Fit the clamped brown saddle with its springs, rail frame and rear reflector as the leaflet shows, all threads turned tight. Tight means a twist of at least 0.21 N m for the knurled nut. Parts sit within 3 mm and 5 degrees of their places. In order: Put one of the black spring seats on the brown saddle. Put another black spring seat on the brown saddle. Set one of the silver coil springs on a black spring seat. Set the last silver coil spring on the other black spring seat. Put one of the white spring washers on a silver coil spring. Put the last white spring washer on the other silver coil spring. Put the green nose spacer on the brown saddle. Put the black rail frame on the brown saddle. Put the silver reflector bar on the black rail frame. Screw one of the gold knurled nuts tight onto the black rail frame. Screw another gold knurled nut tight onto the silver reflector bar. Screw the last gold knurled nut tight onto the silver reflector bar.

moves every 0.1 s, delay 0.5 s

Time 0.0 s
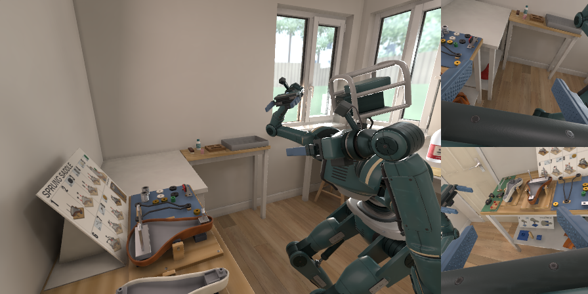C516 R564522480441532426427518566110e583562568 L557541388460533586591502541110e603593325

hold
R500499500 L500499500
R500495500e500495500 L500495500e500495500
R500490500e500490500 L500490500e500490500
R500485500e501485500 L500485500e500485500
R500481500e499481499 L500481500e500481500
R500476500e499477499 L500476500e500476499
R500474500e499475499 L500474500e499474499
R500476500e499477499 L500476500e499476499
R500480500e499480499 L500480500e500480500
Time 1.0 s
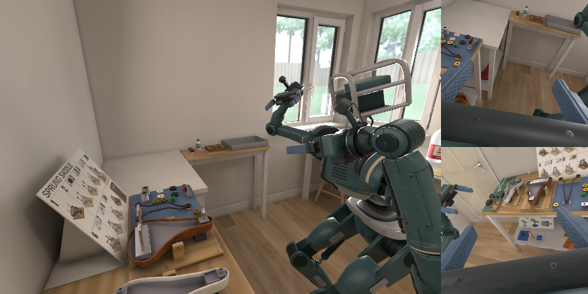C516 R564520480441532426427518566110e583560568 L557539388460533586591502541110e603591325

R500480500e500480500 L500480500e500480500
R500481500e500481501 L500481500e500481501
R500479500e501479501 L500479500e500480501
R500477500e500477500 L500477500e500477500
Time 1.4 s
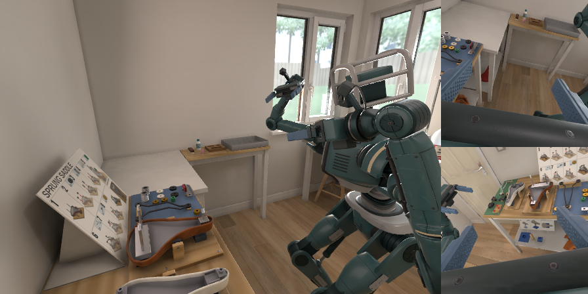C516 R564511480441532426427518566110e583550568 L557530388460533586591503541110e603581324

R500477500e500477500 L500477500e500477500
R500478500e500478500 L500477500e500477500
R500478500e500478500 L500478500e500478500
R500478500e500478500 L500479500e500479500
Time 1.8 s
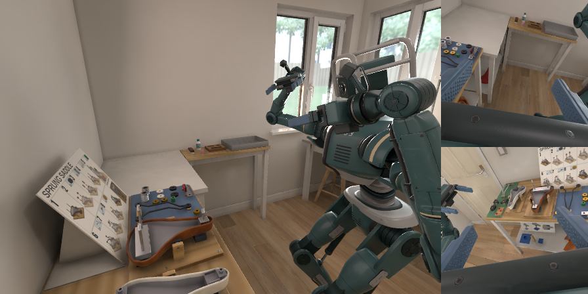C516 R564502480441532426427518566110e583542568 L557521388460533586591502541110e603573324

R500480500e500480500 L500480500e500480500
R500480500e500480500 L500479500e500479500
R500479500e500479500 L500479500e500478500
R500478500e500478500 L500478500e500479500
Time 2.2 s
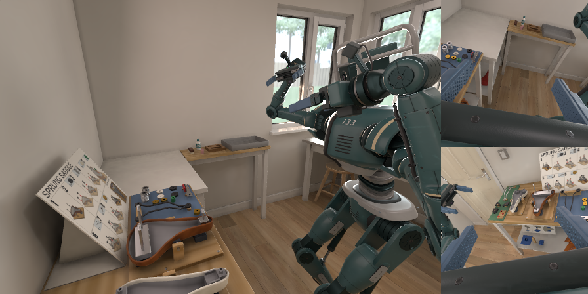C516 R564493480441532426427518566110e583533568 L557512388460533586591502541110e603563325

R500479500e500479500 L500479500e500479500
R500480500e500480500 L500480500e500480500
R500480500e500480500 L500481500e500480500
R500480500e500480500 L500481500e500481500
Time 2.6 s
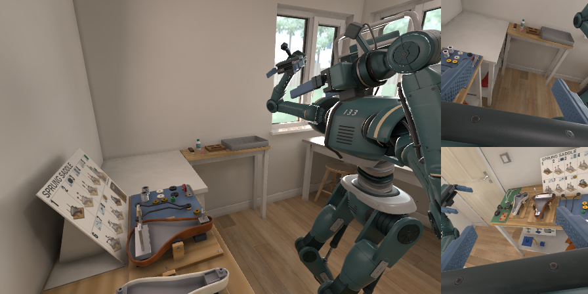C516 R564484480441532426427518566110e583524568 L557503388460533586591502541110e603554324

R500481500e500480500 L500480500e500480500
R500481500e501480501 L500480500e500480500
R500482500e501482501 L500482500e501482501
R500486500e503485503 L500487500e502487502
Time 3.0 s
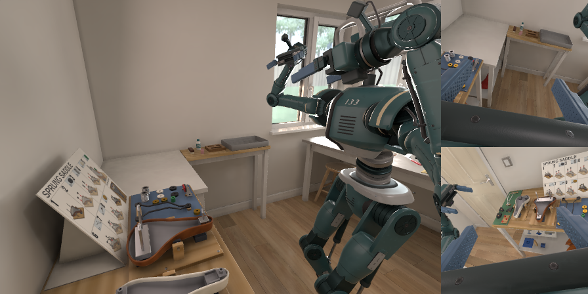C516 R564476480441532426427518566110e583515568 L557495388460533586591502541110e603546324

R500492500e502491502 L500492500
R500497500e501496501
hold
hold
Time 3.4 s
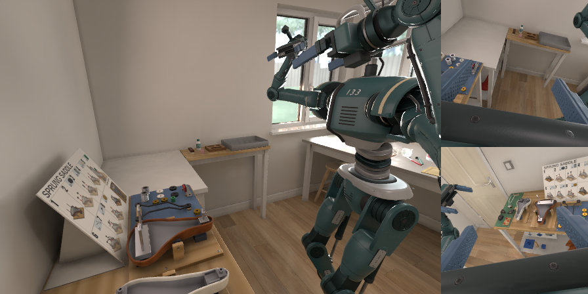C516 R564468480441532426427518566110e583507568 L557487388460533586591502541110e603537324

hold
hold
B503500502
B512501508
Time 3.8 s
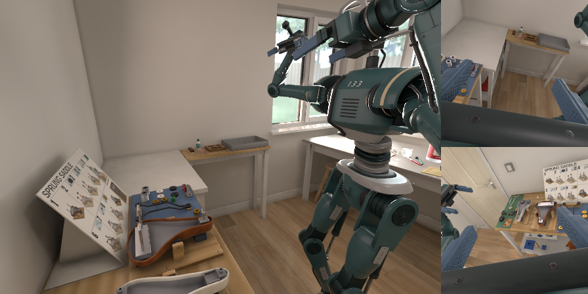C516 R564463480441532426427518566110e584502568 L558482388460533586591502541110e603534325

B524502516
B537504525
B547505532
B556506538
B562506542
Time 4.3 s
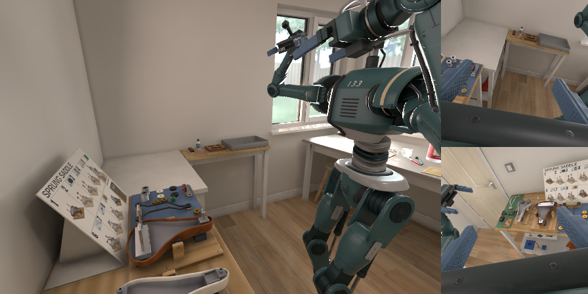C516 R563463480441532426427518566110e583502568 L557482388460533586591503542110e603534325

B566507545
B567508546
B567508547
B564508545
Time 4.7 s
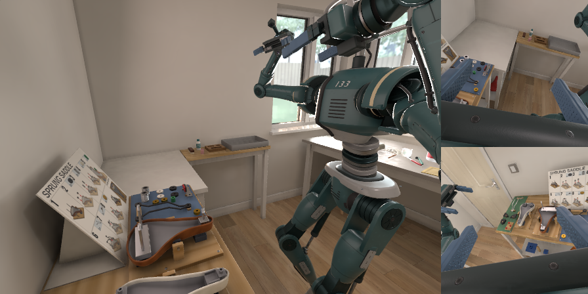C516 R548463473446532422423518561110e562502562 L548482381454533583588503547110e598534321

B559507541
B552505535
B543504529
B531503521
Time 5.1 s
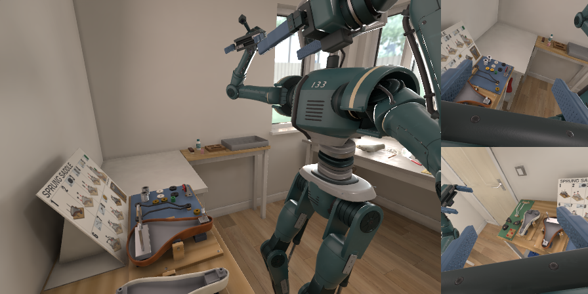C516 R516463454458532415415518549110e522502547 L529482363443533575580502560110e588534311

B519502513
hold
hold
B500500500
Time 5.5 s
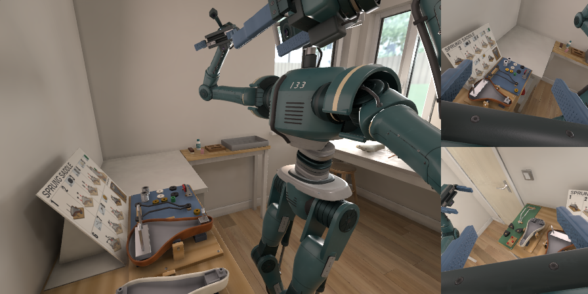C516 R492463435468532411410519539110e486502527 L515482346435533569573502568110e580534302

hold
R499502497500499500500
R501503496500496500500
R504503496501494501500
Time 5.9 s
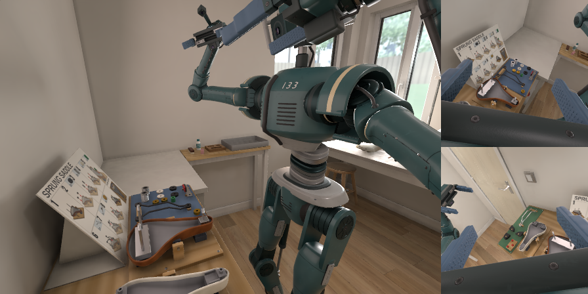C516 R486463429471532410409519536110e473502519 L512482341433533566571502571110e577534298

R505504495501492502500
R506506492500489502500e499511501
R507507491499487502500e499513500
R509507492498485502500e499516500
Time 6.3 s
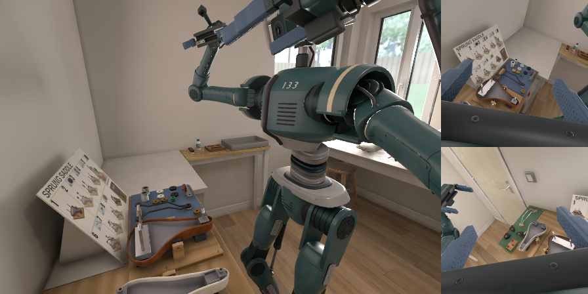C516 R486463429471532410409518536110e474502519 L512482341433533566571502571110e577534298

R510507491497483502500e498518497
R510506491495483502500e498522497
R510504492492482503500e500522497
R510502494490482503500e501524498
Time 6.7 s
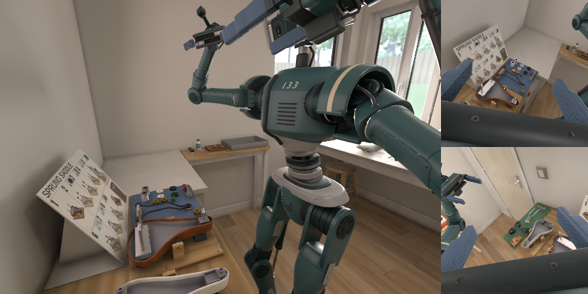C516 R488465426483532407404516523110e473506518 L512482341433533566571502571110e577533298

R508500496487482502500e503527499
R505497498484484501500e504529498
R500494500481486501500e506531498
R496492503478489500500e509532500
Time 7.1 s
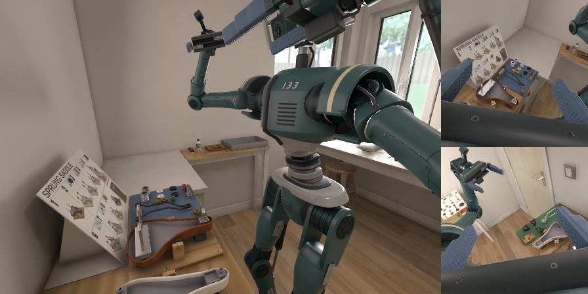C516 R492468423502528404401514502110e472513517 L512482341433533566571502571110e577533298

R490491505476493499500e512532502
R482492508475497498500e514533501
R474492511474502496500e517533502
R466496513474507494500e520533503
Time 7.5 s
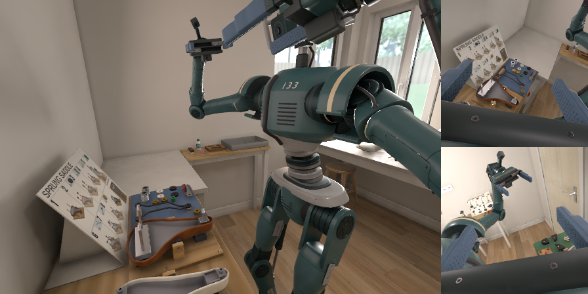C516 R496467422528508404404509472110e473524516 L512482341433533566571502571110e577533298

R458501515476512493500e523532504
R451507518478517491500e526531505
R445515520481521490500e529529506
R441525522485525488500e531527507
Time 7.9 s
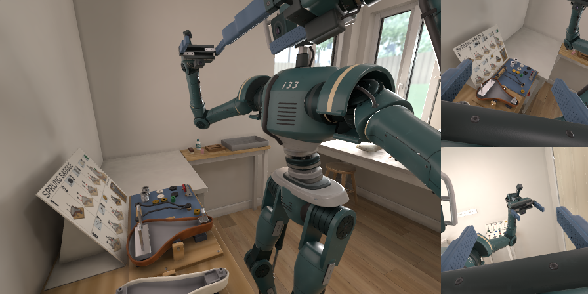C516 R492464423537479410408501462110e477537517 L512482341433533566571502571110e577533298

R438535523490528486500e534524508
R439546525495530485500e536521509
R442556527500531484500e538518509
R447566528505530483500e538515510
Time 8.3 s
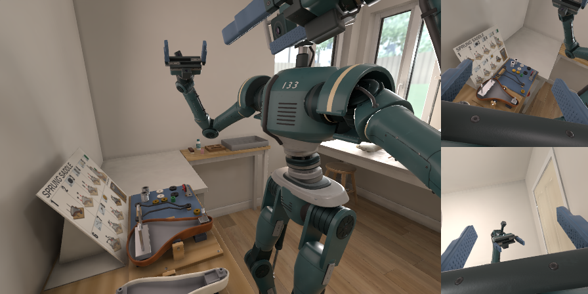C516 R472465430515442420402502480110e487550519 L512482341433533566571502571110e577533298

R454574529510529482500
R462581530515527481500
R472584531518524481500e538504511
R481585531520520481500e536502509
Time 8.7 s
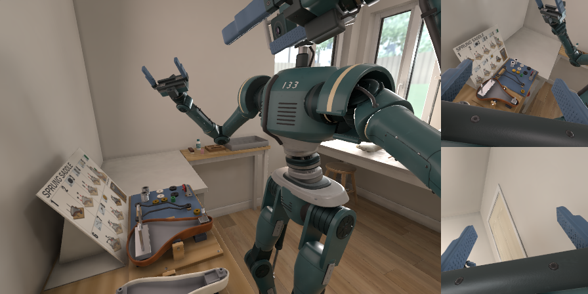C516 R447480439471434430404522519110e501561522 L512482341433533566571502571110e577533298

R490586530521517480500e535500508
R499584530522514480500e533497509
R507580530523511480500e532495509
R514575529522507481500e530493508
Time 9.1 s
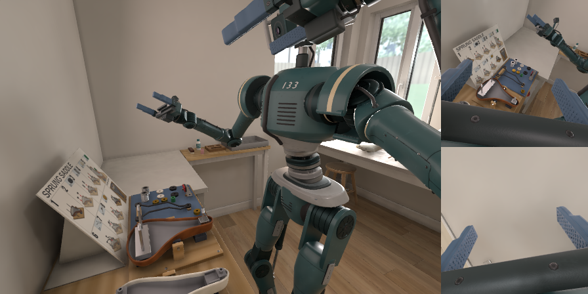C516 R428512451431458441428537559110e517566527 L512482341433533566571502571110e577533298

R519568527520504482500e527492507
R522561525519502483500e524492506
R524553522517501484500e521492506
R525546520515500486500e518492505
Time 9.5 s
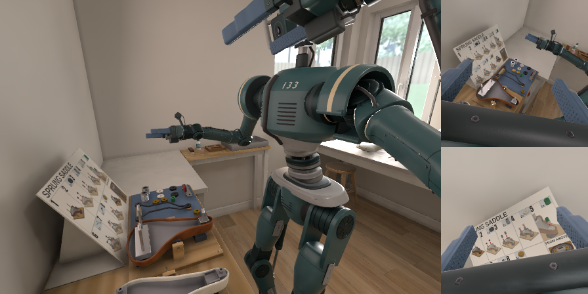C516 R424547463412497452454530583110e531566531 L512482341433533566571502571110e577533298

R524540517513499487500e516492504
R521532515510499489500e513493503
R518524512508499491500e510494503
R515519509506498493500e508495503
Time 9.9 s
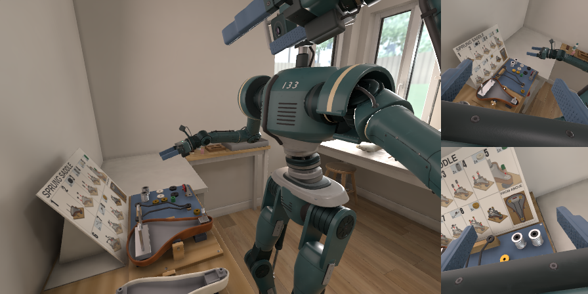C516 R432574475413531461464514592110e543563534 L512482341433533566571502571110e577533298

R510512505504498496500
R505506503502499498500
hold
hold
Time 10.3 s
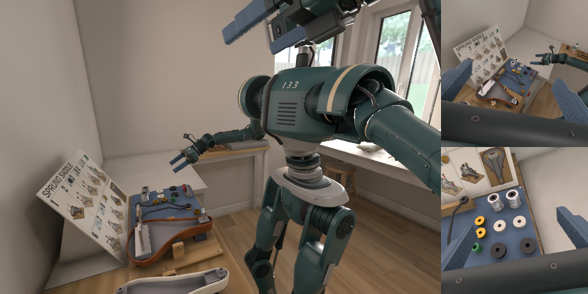C516 R441590482420551468464503593110e550559536 L512482341433533566571502571110e577533298

R499505499500501500500
R498512498e497503498
R494523497e490503500
R488531496e481504500
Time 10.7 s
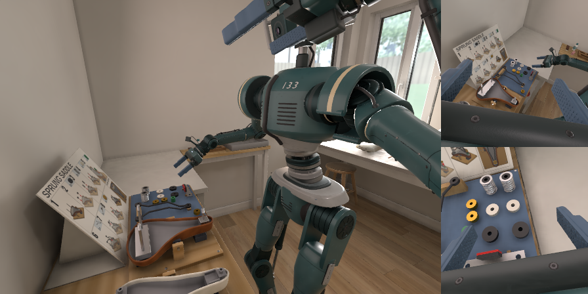C516 R445594484424557469462500593110e552557538 L512482341433533566571502571110e577533298

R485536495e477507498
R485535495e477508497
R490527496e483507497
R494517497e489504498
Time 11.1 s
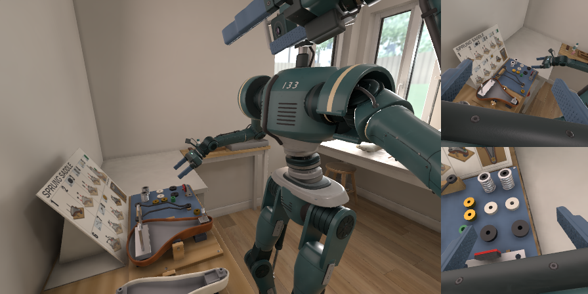C516 R444598483424557470463500593110e552558537 L512482341433533566571502571110e577533298

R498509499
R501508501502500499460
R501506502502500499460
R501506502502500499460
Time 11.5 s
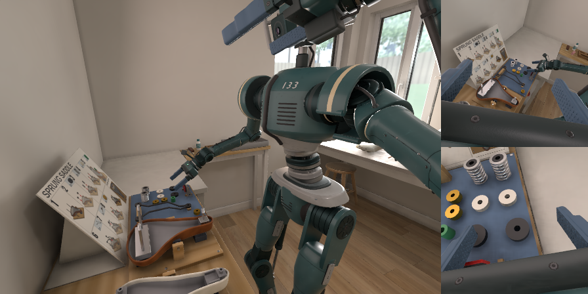C516 R439611481424557470463500593110e544561536 L512482341433533566571502571110e577533298

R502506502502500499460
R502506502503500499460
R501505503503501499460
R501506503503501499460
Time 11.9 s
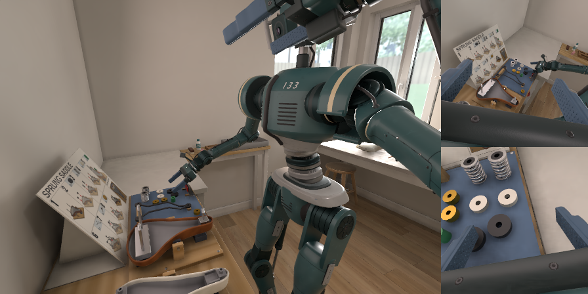C516 R437614480423556469463501593108e540562536 L513482341433532566571502571110e577533298

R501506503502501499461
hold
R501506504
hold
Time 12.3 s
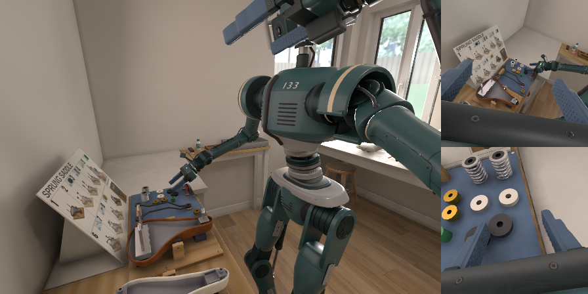C516 R437614480423556468463501593068e540562536 L513482341433532566571502571110e577534298

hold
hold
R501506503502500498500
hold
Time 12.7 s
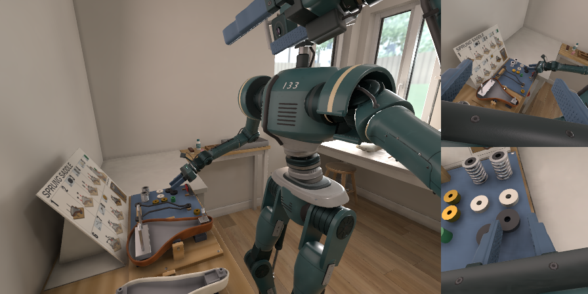C516 R437614480423555469463501593032e541562535 L513482341433532566571502571110e577533298

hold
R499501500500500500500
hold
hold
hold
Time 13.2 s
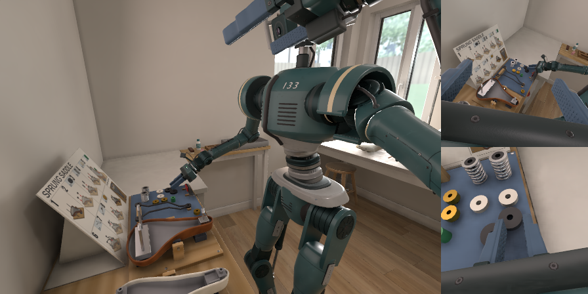C516 R437614480423555469463501593024e541562535 L513482341433532566571502571110e577533298

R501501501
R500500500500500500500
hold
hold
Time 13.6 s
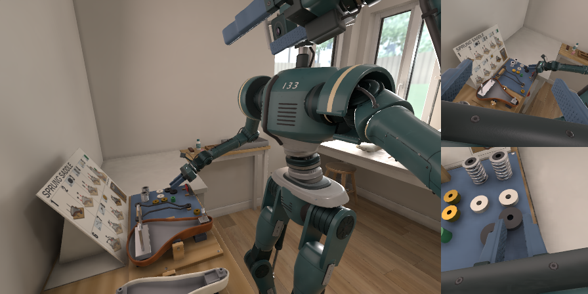C516 R437614480423555468462501593024e541562536 L512482341433533566571502571110e577534298

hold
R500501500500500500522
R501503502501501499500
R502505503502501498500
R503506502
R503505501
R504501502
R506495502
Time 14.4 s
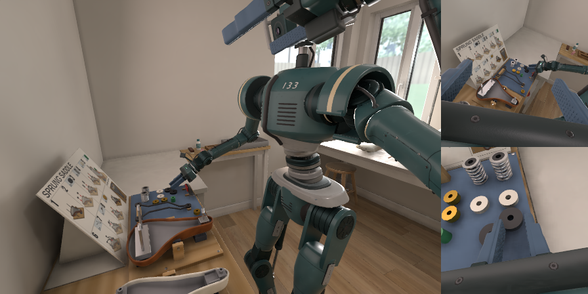C516 R437614480423555468462501593033e541562536 L512482341433533566571502571110e577533298

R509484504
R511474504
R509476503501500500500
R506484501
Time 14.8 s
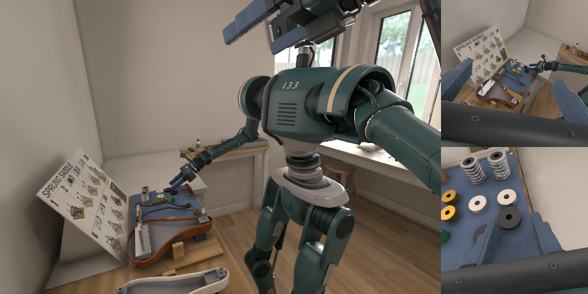C516 R437614480423556469463501593046e541562536 L512482341433532566571502571110e577533298

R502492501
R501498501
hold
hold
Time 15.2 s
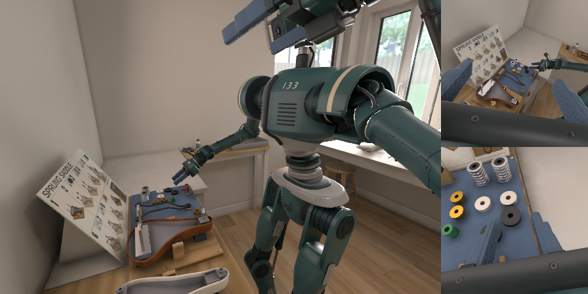C516 R441606482423557470463500593046e543557539 L512482341433533566571502571110e577533298

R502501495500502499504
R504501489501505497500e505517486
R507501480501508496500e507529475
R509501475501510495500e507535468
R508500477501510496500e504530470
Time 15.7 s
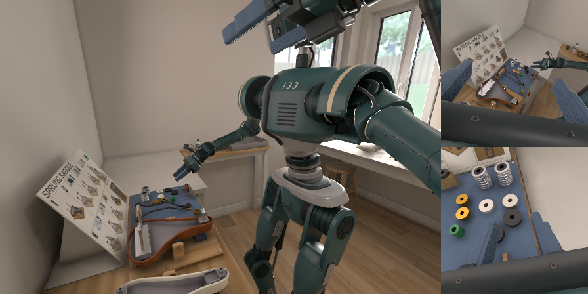C516 R442604483423557470463500593046e544554541 L512482341433533566571502571110e577533298

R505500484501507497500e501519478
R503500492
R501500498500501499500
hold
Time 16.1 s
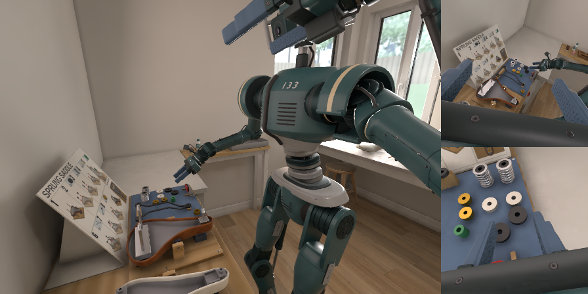C516 R443604480424559474468500595050e546561536 L512482341433533566571502571110e577533298

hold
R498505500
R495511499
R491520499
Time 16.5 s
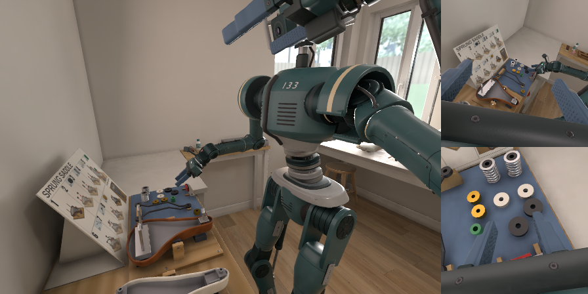C516 R446604472424563484479500598050e547570526 L512482341433533566571502571110e577533298

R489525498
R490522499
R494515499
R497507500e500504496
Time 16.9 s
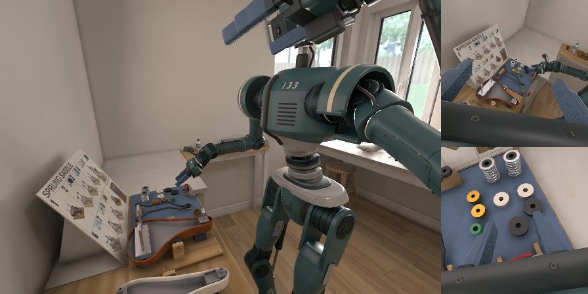C516 R446604472424564485480500598050e547570526 L512482341433533566571502571110e577533298

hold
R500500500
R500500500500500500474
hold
